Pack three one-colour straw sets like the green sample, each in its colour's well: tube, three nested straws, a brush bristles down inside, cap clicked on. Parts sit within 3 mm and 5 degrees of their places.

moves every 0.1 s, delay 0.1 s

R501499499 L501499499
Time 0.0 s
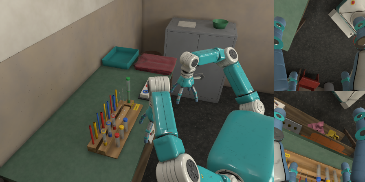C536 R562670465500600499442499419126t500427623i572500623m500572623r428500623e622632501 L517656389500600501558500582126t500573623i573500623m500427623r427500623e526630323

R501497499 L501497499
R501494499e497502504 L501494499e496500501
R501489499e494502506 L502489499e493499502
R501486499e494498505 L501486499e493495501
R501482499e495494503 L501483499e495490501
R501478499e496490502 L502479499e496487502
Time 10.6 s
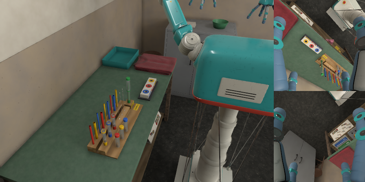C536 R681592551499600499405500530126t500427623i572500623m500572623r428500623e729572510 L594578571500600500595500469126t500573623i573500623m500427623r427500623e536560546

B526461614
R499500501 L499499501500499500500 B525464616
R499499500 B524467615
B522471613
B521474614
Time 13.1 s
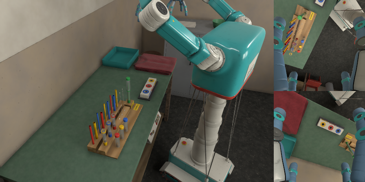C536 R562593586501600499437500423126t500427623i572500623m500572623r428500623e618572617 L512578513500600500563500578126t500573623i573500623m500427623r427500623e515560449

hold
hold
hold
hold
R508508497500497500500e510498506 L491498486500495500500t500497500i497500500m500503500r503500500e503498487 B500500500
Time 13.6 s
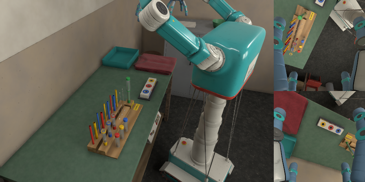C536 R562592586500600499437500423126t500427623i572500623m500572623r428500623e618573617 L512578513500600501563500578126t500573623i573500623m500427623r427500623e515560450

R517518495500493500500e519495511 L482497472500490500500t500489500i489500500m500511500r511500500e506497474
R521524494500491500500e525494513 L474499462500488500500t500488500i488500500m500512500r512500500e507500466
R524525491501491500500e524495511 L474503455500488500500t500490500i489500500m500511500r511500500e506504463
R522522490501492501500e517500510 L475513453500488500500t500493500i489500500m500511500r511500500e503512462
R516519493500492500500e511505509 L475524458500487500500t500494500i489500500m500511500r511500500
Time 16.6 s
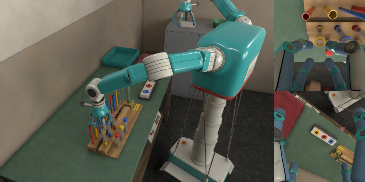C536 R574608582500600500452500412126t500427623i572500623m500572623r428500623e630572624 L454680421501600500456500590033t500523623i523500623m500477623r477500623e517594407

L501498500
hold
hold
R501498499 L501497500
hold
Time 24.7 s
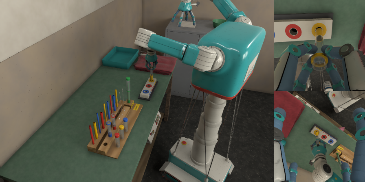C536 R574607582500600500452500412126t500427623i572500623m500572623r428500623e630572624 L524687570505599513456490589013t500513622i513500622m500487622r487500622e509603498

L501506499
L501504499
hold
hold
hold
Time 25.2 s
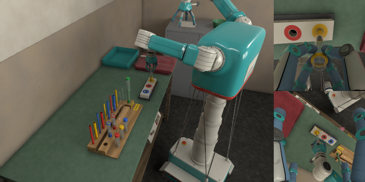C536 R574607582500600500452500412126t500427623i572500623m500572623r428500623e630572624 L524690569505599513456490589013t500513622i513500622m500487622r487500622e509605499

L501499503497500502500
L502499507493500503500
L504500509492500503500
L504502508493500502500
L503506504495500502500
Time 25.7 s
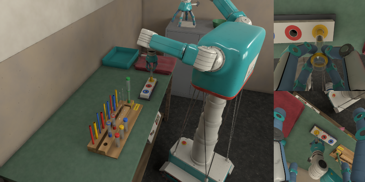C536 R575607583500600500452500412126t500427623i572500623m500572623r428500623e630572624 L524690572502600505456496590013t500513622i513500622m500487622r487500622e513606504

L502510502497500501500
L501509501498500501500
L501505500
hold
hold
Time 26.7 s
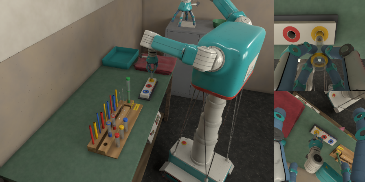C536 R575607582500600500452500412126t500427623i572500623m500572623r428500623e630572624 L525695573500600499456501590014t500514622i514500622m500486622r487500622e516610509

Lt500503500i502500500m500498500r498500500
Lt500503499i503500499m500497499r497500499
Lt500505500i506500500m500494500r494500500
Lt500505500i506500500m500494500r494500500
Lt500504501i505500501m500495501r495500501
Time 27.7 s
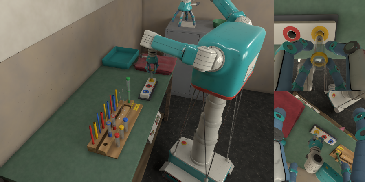C536 R574607582500600500452500412126t500427623i572500623m500572623r428500623e630572624 L525694573500600499456501590032t500523623i522500623m500478623r478500623e516609509

L499466495
L493467485
L486469471
L480472459i501500500e479473461
L478477454e480475456
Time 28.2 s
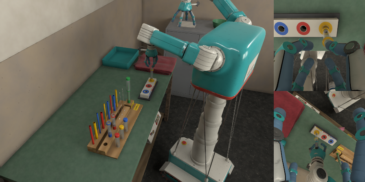C536 R575607583500600500452500412126t500427623i572500623m500572623r428500623e630572624 L523679569500600500456500590032t500523623i522500623m500477623r477500623e511598500

L478481453
L477484453
L476486452
L476488452
L477489451
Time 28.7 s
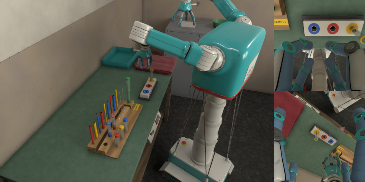C536 R574607582500600500452500412126t500427623i572500623m500572623r428500623e630572624 L509668542500600500456500590032t500523623i523500623m500477623r477500623e502588475

L477490451
L476491451e500495451
L476492451e503496452
L476492452e506498454
L476494451e508501455
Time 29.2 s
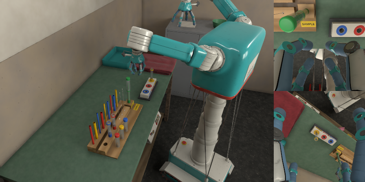C536 R574607582500600500452500412126t500427623i572500623m500572623r428500623e630571624 L497664516500600500456500590032t500523623i523500623m500477623r477500623e502585448

L476494452e511501455
L476496451e512503459
L476497451500500500500e514504461
L476499451
L476501451
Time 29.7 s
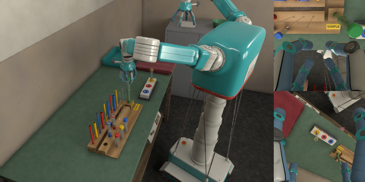C536 R575607582500600500452500412126t500427623i572500623m500572623r428500623e630571624 L484662489500600500456500590032t500523623i523500623m500477623r477500623e508586425

L476504451
L476508452500500500500
L477513453
L479520456
L482528461
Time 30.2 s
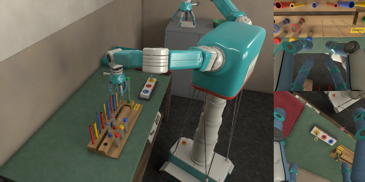C536 R575607582500600500452500412126t500427623i572500623m500572623r428500623e630571624 L471666463500600500456500590032t500523623i523500623m500477623r477500623e515589411

L486532471
L492532483
L497524492
L499510497
L501501500
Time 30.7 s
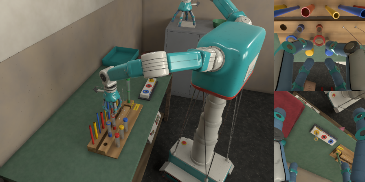C536 R574607582500600500452500412126t500427623i572500623m500572623r428500623e630571624 L465682450500600500456500590032t500523623i523500623m500477623r477500623e514593410

hold
hold
hold
L500508500e496499506
L500517500
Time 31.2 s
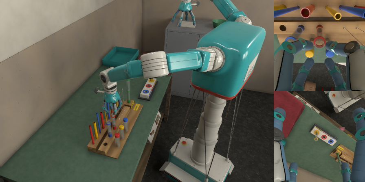C536 R575607582500600500452500412126t500427623i572500623m500572623r428500623e630571624 L465683450500600500456500590032t500523623i523500623m500477623r477500623e514594410

L500520501
L500520500
L500519499
L501516499
L501509499
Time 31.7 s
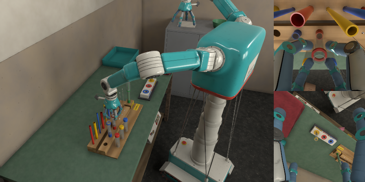C536 R575607582500600500452500412126t500427623i572500623m500572623r428500623e630571624 L465694450500600500456500590032t500523623i523500623m500477623r477500623e511596415

hold
hold
hold
Lt500495500i495500500m500505500r505500500
hold
Lt500495500i495500500m500505500r505500500
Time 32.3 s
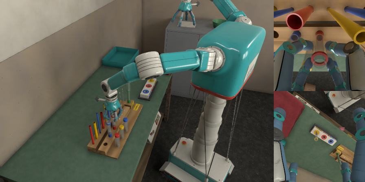C536 R575607582500600500452500412126t500427623i572500623m500572623r428500623e630571624 L465695450500600500456500590028t500521623i522500623m500479623r479500623e510597415

Lt500495500i495500500m500505500r505500500
Lt500496500i495500500m500505500r505500500
Lt500496498i494500497m500506497r506500497
Lt500489495i484500492m500516492r516500492
Lt500488493i482500490m500518490r517500490
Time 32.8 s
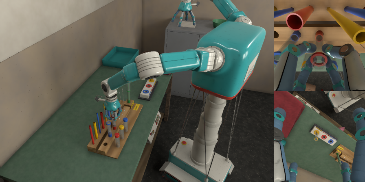C536 R575607582500600500452500412126t500427623i572500623m500572623r428500623e630571624 L465695450500600500456500590016t500515623i515500623m500485623r486500623e510597415

L501492500t500488494r517500491
L501481500i483500491m500517491
L501470500
L501463501
L504458504i484500491r516500491
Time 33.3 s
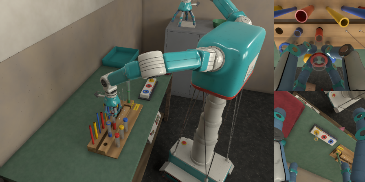C536 R575607582500600500452500412126t500427623i572500623m500572623r428500623e630571624 L465689450500600500456500590014t500514622i514500622m500486622r487500622e512595413

L509453509
L517458516
L527470525i485500492m500516491r515500492
L534485533i484500491m500517491r516500491
L535496538
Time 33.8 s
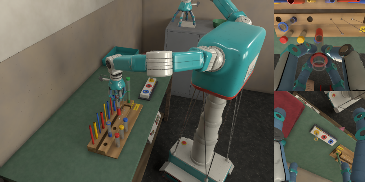C536 R575607582500600500452500412126t500427623i572500623m500572623r428500623e630571624 L474667459500600500456500590014t500514622i514500622m500486622r487500622e518590407

L533502541501500499500e489495517
L530502543
L527500544502500499500
L524499545503500499500
L521498546
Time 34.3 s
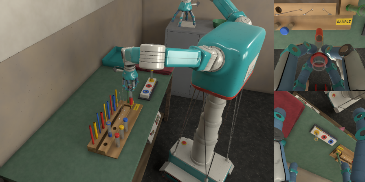C536 R575607582500600500452500412126t500427623i572500623m500572623r428500623e630572624 L489668482501600502456499590014t500514622i514500622m500486622r487500622e512588416

L520497547502500499500
L519497547503500499500i484500492m500516491r515500492
L518497547503500499500e488495541
L518498547502500499500
L518499547502500499500
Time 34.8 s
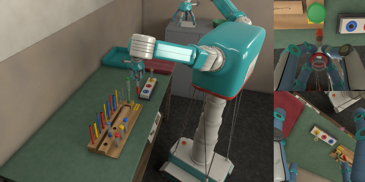C536 R575607582500600500452500412126t500427623i572500623m500572623r428500623e630572624 L499667508502600506456496590014t500514622i514500622m500486622r487500622e504586436

L519502547503500499500
L519504547
L520508545502500500500
L521512545503500500500
L520517542503500499500t500489494i485501492m500515492r514501492e502512543
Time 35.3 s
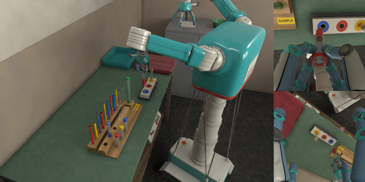C536 R575607582500600500452500412126t500427623i572500623m500572623r428500623e630572624 L509670533504599509456493590014t500514622i514500622m500486622r487500622e500588460

L520521540503500499500e505513544
L517524533e505517537
L512525523e504518527
L507519512501500500500i484501491m500516491r515501492
L503508504
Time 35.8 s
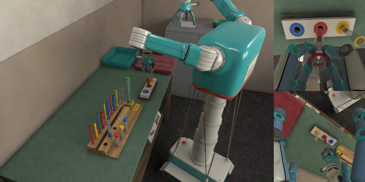C536 R575607583500600500452500412126t500427623i572500623m500572623r428500623e630571624 L517683551505599512456491589014t500514622i514500622m500486622r487500622e502596481

hold
hold
hold
L501503500
L501507500
L501507500
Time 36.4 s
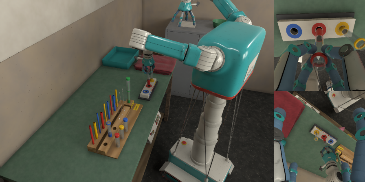C536 R575607582500600500452500412126t500427623i572500623m500572623r428500623e630571624 L517685552505599513456491589014t500514622i514500622m500486622r487500622e502598482

L501504500
L501505499
L501506499
L500504499
hold
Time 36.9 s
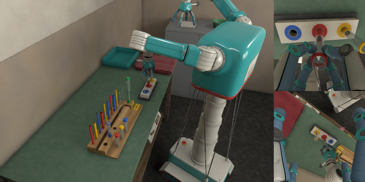C536 R575607582500600500452500412126t500427623i572500623m500572623r428500623e630571624 L517689552505599513456491589014t500514622i514500622m500486622r487500622e502601483

hold
hold
L503499503497500501500
L504499507494500503500
L505500509492500503500
L504502508492500503500
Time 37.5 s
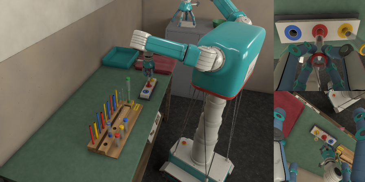C536 R574607582500600500452500412126t500427623i572500623m500572623r428500623e630571624 L518690553503600509456494590014t500514622i514500622m500486622r487500622e503601487

L503507505495500502500
L502510502497500502500
L502508500
L501504500
hold
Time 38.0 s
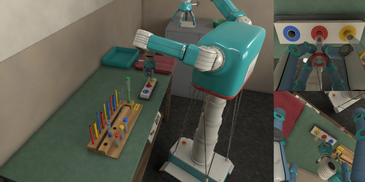C536 R574607582500600500452500412126t500427623i572500623m500572623r428500623e630571624 L519693556500600500456500590014t500514622i514500622m500486622r487500622e507604495

hold
L501499500t500488493i484501491r515501492
Li484501491r515501492
Lt500491496i488501494m500513494r511501495
Lt500497499i496500498m500504498r504500498
Lt500501500i501500500m500499500r499500500
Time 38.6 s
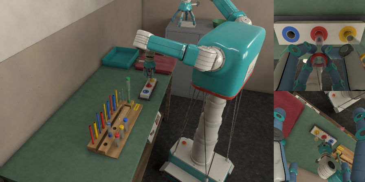C536 R575607582500600500452500412126t500427623i572500623m500572623r428500623e630571624 L519694556500600500456500590014t500514622i514500622m500486623r486500622e507604495

Lt500502500i502500500m500498500r498500500
Lt500503500i503500500m500497500r497500500
Lt500504500i504500500m500496500r496500500
Lt500506500i506500500m500494500r494500500
Lr494500500
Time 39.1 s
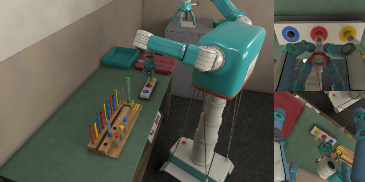C536 R575607582500600500452500412126t500427623i572500623m500572623r428500623e630571624 L519694556500600500456500590021t500517623i518500622m500483623r483500622e507604495

Lt500504500m500496500
hold
L501496499
L501486499
L500474499
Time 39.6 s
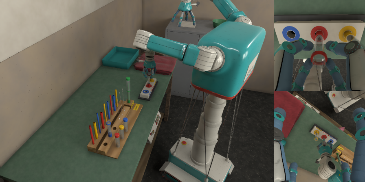C536 R574607582500600500452500412126t500427623i572500623m500572623r428500623e630571624 L519693556500600500456500590032t500523623i523500623m500477623r478500622e507604495

L498466495
L496464489
L489464477
L482465465
L478468457
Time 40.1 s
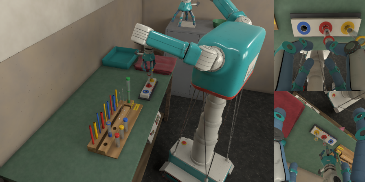C536 R575607583500600500452500412126t500427623i572500623m500572623r428500623e630571624 L516676549499600500456500590032t500523623i523500623m500477623r477500623e505594487

L478472455e493480452
L477478453e496484451
L476482452
L476486450
L475489449
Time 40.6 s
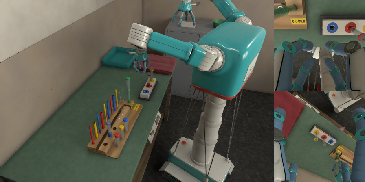C536 R575607583500600500452500412126t500427623i572500623m500572623r428500623e630572624 L503664524500600500456500590032t500523623i523500623m500477623r477500623e501584459

L475493449
L475496450
L475498449e511502456
L475499449e513503458
L475500450e514505462
